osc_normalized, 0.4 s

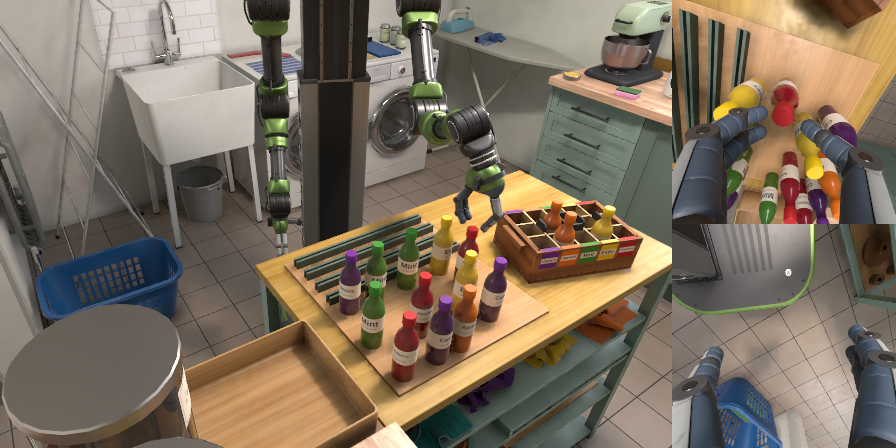R 99 -225 573, 9 0 -100, 100 -1 9, 126, tips 0 -75 146, 12 74 147, -12 74 147. L 712 214 1062, -3 -2 -100, 83 56 -4, 35, tips 0 27 145, 12 -25 146, -12 -26 147. Base. Camera 1658 -284 1731, -82 14 -56, 16 99 1

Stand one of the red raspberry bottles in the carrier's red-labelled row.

[0.000, 0.000, 0.000, 0.000, 0.000, 0.000, -1.00, 0.000, 0.000, 0.000, 0.000, 0.000, 0.000, 0.000, 0.000, 0.000, 0.000, 0.002, -0.110, 0.000, 0.000, 0.000, 0.68, 0.000, -0.023, 0.000, 0.000, 0.033, 0.000, 0.000, 0.028, 0.000, 0.000, 0.000, 0.000]
